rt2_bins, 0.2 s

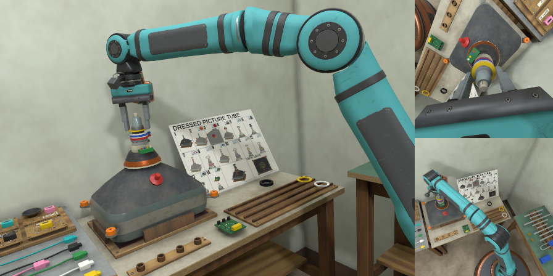R 721 459 303, 1 0 -100, 52 85 0, 52. Camera -206 680 433, 88 -43 -20, -45 -89 -10

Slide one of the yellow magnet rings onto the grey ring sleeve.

0 127 128 124 128 128 128 158
